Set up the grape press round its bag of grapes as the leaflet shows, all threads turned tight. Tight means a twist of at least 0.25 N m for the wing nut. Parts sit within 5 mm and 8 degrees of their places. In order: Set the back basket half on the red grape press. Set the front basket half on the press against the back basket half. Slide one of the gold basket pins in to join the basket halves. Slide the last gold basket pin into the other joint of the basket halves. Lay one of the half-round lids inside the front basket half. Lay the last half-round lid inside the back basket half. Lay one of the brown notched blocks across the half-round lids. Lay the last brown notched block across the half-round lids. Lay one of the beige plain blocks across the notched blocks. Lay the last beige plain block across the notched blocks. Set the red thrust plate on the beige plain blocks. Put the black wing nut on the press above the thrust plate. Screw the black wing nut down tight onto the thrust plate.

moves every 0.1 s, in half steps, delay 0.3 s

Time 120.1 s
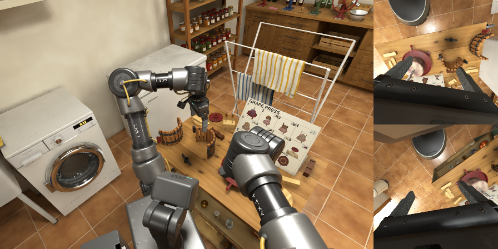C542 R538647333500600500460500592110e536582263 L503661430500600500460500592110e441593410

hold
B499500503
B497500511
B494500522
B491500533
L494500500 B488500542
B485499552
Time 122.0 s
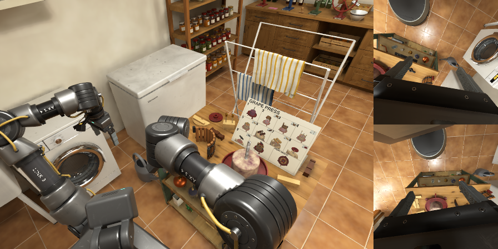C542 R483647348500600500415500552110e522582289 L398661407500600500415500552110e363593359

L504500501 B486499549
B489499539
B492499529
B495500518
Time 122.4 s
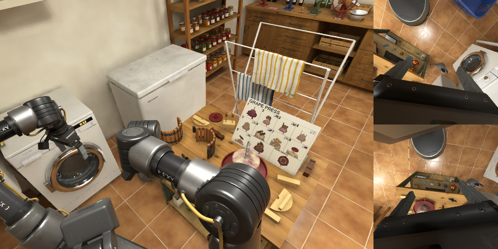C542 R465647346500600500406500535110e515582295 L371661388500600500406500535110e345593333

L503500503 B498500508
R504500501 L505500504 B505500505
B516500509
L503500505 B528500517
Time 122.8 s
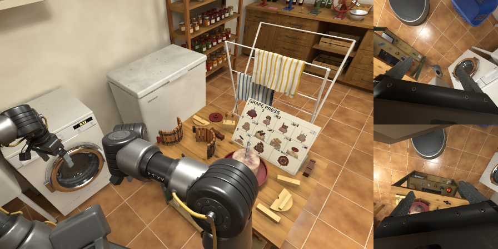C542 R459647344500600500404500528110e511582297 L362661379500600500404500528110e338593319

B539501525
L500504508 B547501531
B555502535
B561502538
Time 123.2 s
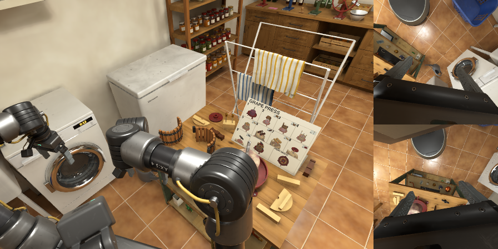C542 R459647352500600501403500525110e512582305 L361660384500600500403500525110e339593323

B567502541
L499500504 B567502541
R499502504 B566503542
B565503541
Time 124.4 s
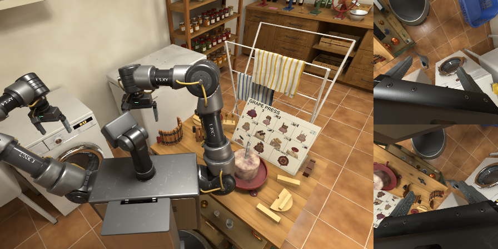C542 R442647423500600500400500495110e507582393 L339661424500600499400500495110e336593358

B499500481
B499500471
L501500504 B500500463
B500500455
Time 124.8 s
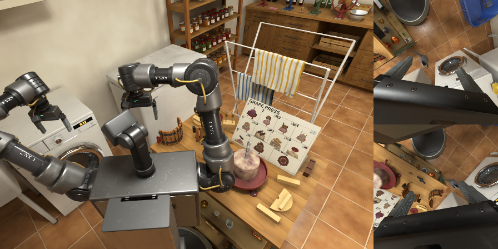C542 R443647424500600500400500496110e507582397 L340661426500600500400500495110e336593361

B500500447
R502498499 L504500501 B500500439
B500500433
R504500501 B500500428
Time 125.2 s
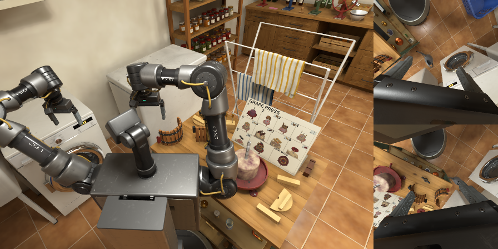C542 R454647425500600500400500509110e514582389 L352661442500600500400500509110e340593378

B500500424
B500500420
L502498499 B500500419
B500500416
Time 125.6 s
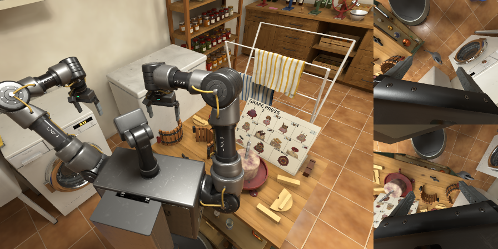C542 R468647424500600500404500527110e520582380 L371661459500600500404500527110e346593396

B500500417
R501500498 B500500419
B500500420
B500500424
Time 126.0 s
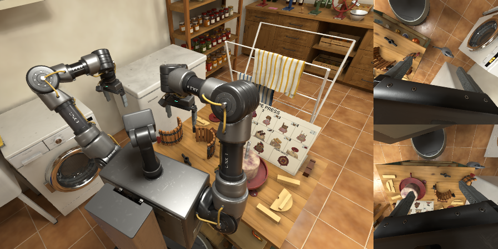C542 R487647419500600500413500550110e526582363 L401661476500600500413500550110e361593421

B500500429
B500500435
L498500499 B500500441
B500500448
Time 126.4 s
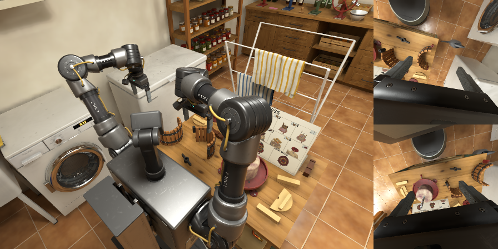C542 R503647410500600500427500569110e529582346 L433661485500600500427500568110e382593441

B500500455
L498500499 B500500465
R498500501 B500500474
B500500484
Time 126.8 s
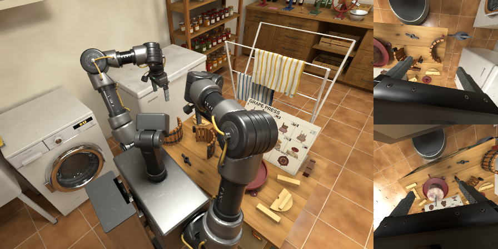C542 R513647401500600500440500580110e528582333 L457661487500600500440500580110e400593453

L496500501 B500500492
hold
hold
hold
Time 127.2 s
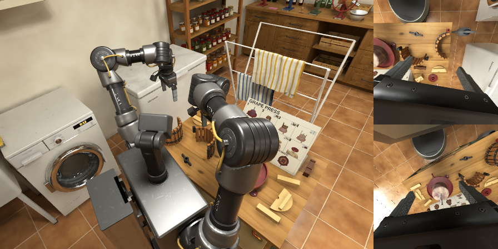C542 R517647397500600500445500584110e526582328 L466661487500600500445500584110e409593457

hold
R500498500 L500498500
R500490500e500490500 L500490500e500490500
R500478500e502478501 L500478500e500478500
R501466498e502464501 L501466498e499466502
R501456498e498458499 L501456498e501458498
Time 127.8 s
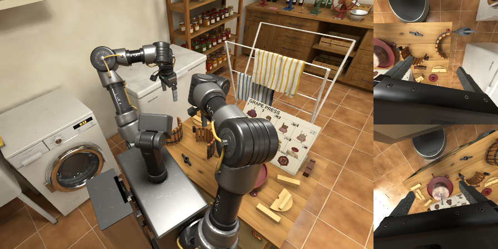C542 R517647397500600500446500584110e526582328 L466661487500600500446500584110e409593457

R501446498e490454497 L501446498e504450493
R500448500e490456497 L500448500e504454493
R500452500e496456499 L498452499e501456496
R500458500e502458501 L500458500e500458500
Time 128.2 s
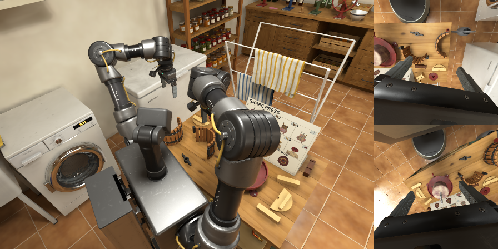C542 R517640397500600500446500584110e526575327 L466654487500600500445500584110e409586457

R500458500e502456501 L502458501e502456501
R500458500e500456500 L502458501e502456501
R501456498e500456500 L501456498e500458500
R501460498e502458501 L499458498e499460502
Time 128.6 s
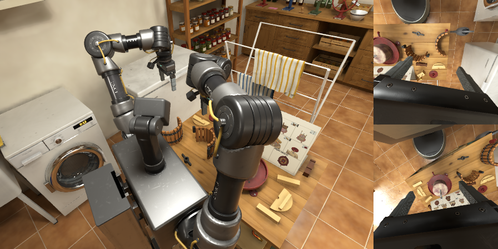C542 R517630397500600500446500584110e524566327 L466643487500600500446500584110e409576456

R500460500e502458501 L498458499e499460502
R500460500e502458501 L500460500e499458502
R500456500e500458500 L502458501e500456500
R500456500e500458500 L500458500e500458500
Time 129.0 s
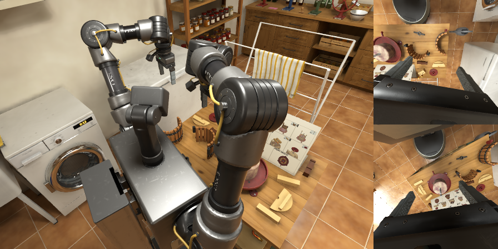C542 R517621397500600500446500584110e524557327 L466634487500600500446500584110e409567456

R500456500e500458500 L501456498e500456500
R501458498e502458501 L501456498e500458500
R500462500e504458501 L500460500e499458502
R500470500e510460501 L500470500e496462507
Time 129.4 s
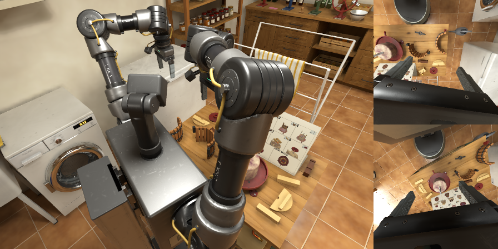C542 R517611397500600500446500584110e524546327 L466624487500600500446500584110e409556456

R500480500e510472501 L500482500e495476509
L500492500
hold
hold
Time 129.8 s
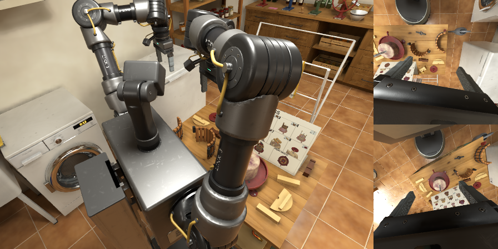C542 R517604397500600500445500584110e525539327 L466617487500600500445500584110e409550457

hold
hold
hold
L498500501
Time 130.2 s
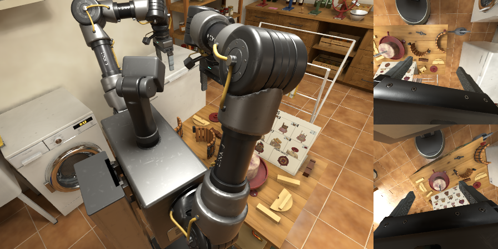C542 R517603397500600500446500584110e526538327 L466617487500600500446500584110e409549457

L493500504501500498500
L485502508499502496500
L477502514498502493500
L470504518498504493500
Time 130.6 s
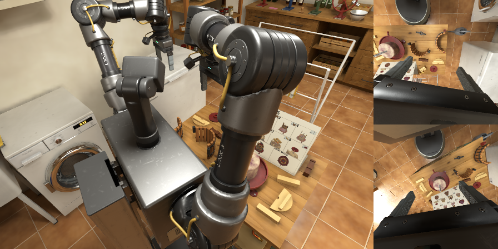C542 R517603397500600500446500584110e526538327 L466617487500600500446500584110e409549457

L463510520498504491500e458518500
L458514521499506489500
L454518522498508487500
L451524523498508487500
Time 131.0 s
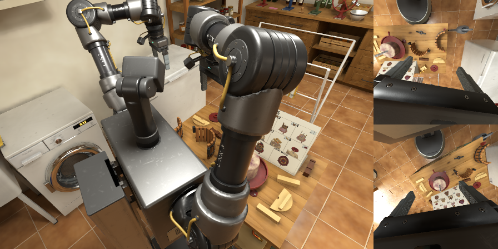C542 R517603397500600500446500584110e526538327 L460618491506600499448504585110e401553458

L449532522496510486500e439546507
L451542523496514484500e439552507
L454550522497516482500
L457558516497518482500
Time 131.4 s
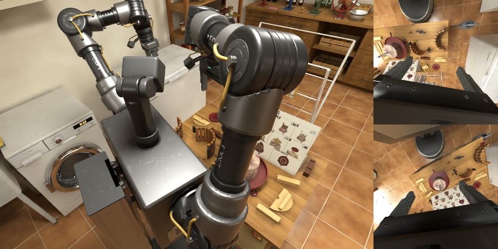C542 R517603397500600500446500584110e526538327 L449623495516599495454511588110e388561460

L465566512497522482500
L476576510496526480500e451586525
L488580507498530480500e460592530
L499586502498534479500e471596535
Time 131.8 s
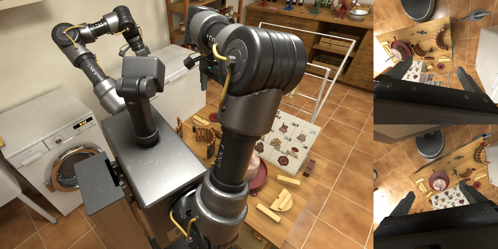C542 R517603397500600500446500584110e526538327 L441634499527596491466519592110e378572462

L514588496500538479500e483596537
L528586492502542480500e496592541
L541582487504546480500e511592547
L553578483506550479500e521586548
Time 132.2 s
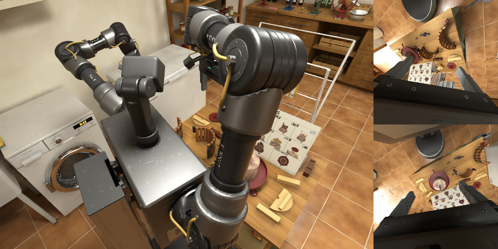C542 R516603397500600500446500584110e526538327 L440654500540589479496524597110e368596470

L561574479508554480500e533578550
L568566476510556480500e543574553
L572556476514556481500e556560550
L572548476518558482500e560544549
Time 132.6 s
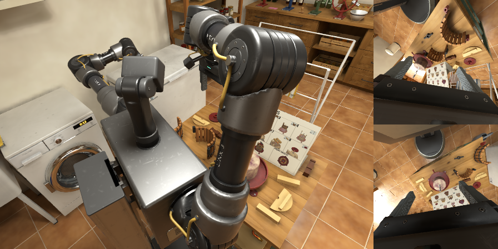C542 R517603397500600500446500584110e526538327 L448669497543584469530519593110e370611477

L570540475519560485500e569528548
L567530478521562485500
L560522482522560488500
Re501500498 L555516485526558489500e571494536
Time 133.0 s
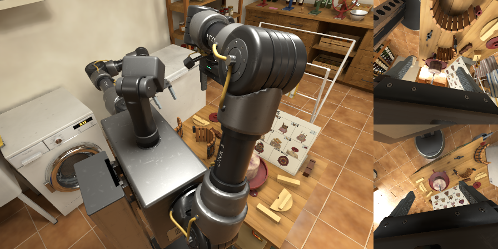C542 R517603397500600500446500584110e526538327 L463681492539583459568504573110e381623488

L548510492528558492500e570478530
L544502499532562491500e572464526
L538496505531556495500e565458521
L526494510528548498500e557456513
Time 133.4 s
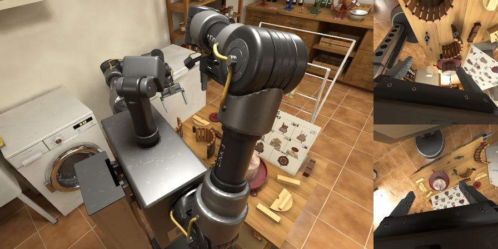C542 R517603397500600500446500584110e526538327 L475685489529586458591489539110e396626496

L520488516527546500500e552450509
L513484521527544502500e544450505
L508482523526540504500e537448501
L505480526524534503500e530450497
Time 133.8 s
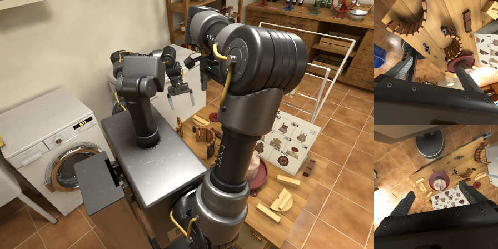C542 R517603397500600500446500584110e526538327 L483684491515594470598481491110e412615501

L502478528524532505500e529448494
L499478525521528506500e525452493
L497478524519524506500e519458491
L497478524515520505500e513464491
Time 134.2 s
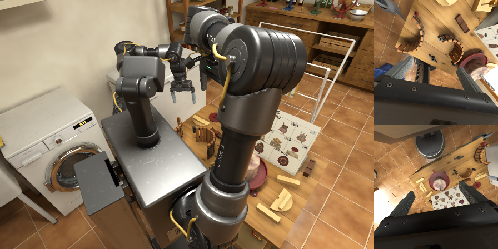C542 R517603397500600500446500584110e526538327 L484681496508598483593487465110e418607501

L496480520513516504500e511468491
L495484515511512503500e509476492
L497488511508508502500e504484495
L498492508504504501500e503490497
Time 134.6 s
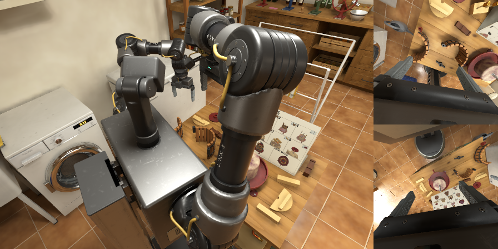C542 R517603397500600500446500584110e526538327 L484676501502600495585495448110e422598500

hold
hold
R507508496500508500500 L495514496502500501460
R516516490500518500500 L492532493502500501460
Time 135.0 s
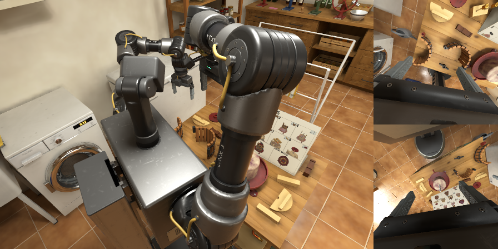C542 R517603397500600500446500584110e526538327 L483674503501600500583499444110e423594498

R528528483500530500500 L487556488499500502460
R539540476500542500500 L484576485
R555556469500560500500 L478596483500500500460
R566566461500572500500 L475608480501500498460
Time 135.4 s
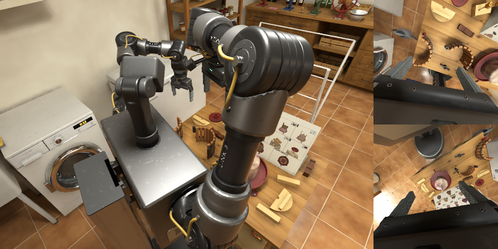C542 R519605396500600500453500588110e529538327 L482679502500600500583500444101e423595499

R571574459500578500500 L473612477500500500468e487578515
R574576455500582500500 L473610477500500500500e486582512
R574578455500584500500 L475600480e489572507
R574578455500584500500 L476584482e491558503
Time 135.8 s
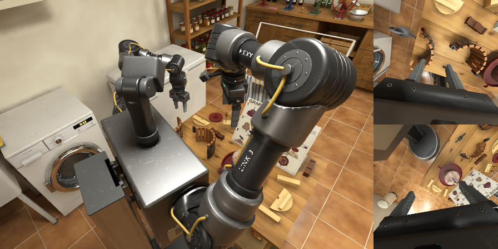C542 R531617389500600500497500600110e545543324 L477700499499600500583501444044e422606502

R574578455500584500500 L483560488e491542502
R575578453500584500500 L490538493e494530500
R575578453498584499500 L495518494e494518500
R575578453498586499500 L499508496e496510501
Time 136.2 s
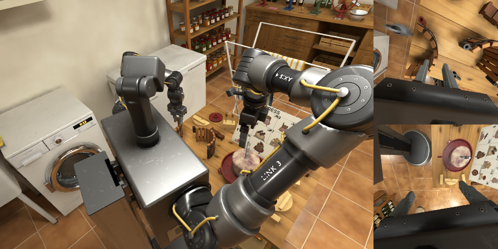C542 R547634380500600500556500583110e564553319 L471720495499600500583501444033e420621504

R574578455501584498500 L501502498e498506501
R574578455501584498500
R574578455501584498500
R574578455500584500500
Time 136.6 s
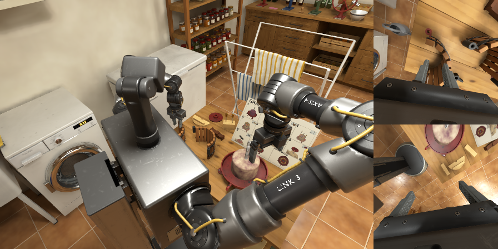C542 R564653369500600500596500527110e580568310 L471724494499600500583501444033e419626504

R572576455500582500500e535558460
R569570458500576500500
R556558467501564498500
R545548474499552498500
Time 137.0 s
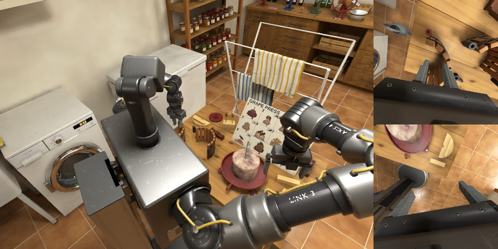C542 R578668361499600500596501474110e588578303 L471724494499600500583501444033e419626503

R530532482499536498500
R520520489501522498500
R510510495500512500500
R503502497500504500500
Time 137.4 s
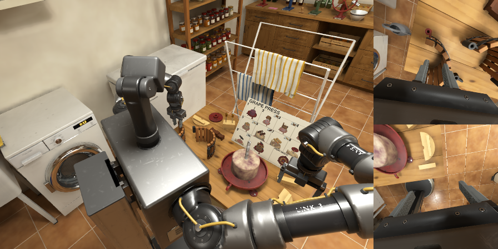C542 R590680354499600500576500435110e593589297 L471723494499600500583501444033e419626504

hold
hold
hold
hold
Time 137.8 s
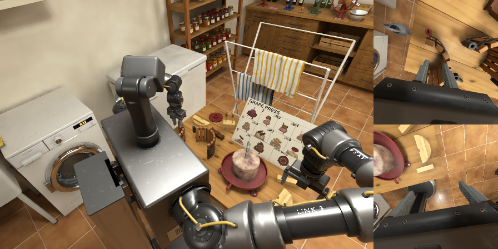C542 R591682353500600500570500429110e594591295 L471724494499600500583501444033e419626504

L505492489500494500500
L514486475500488500500
L525482457500480500500
L530486448501476498500
L523502459500480500500
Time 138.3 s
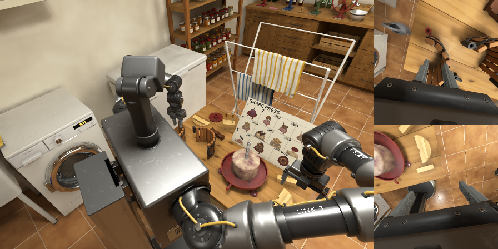C542 R591682353500600500571500429110e594591295 L471723492499600500584501446033e419626504

L511518478498488499500
L504518493
R497500503 L501510498
hold
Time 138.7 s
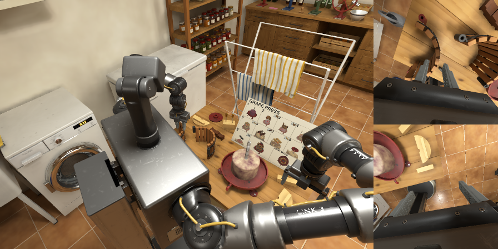C542 R592682352500600500571500429110e594591295 L476722484500600500591501459033e426625505

R501500498 L501500498
hold
hold
hold
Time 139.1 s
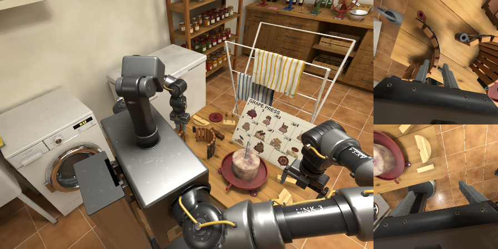C542 R591682353500600500571500429110e594591296 L477724483500600500591500460033e427626505

L500504500
L500510500
L500512500502498501500
L501512498
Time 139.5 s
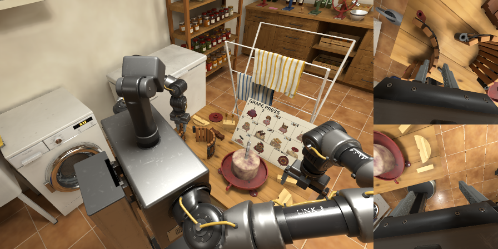C542 R591682353500600500571500429110e594591295 L477724483500600500591500459033e428626505

L502512499500500500500
L500512500
L500510500
L500510500
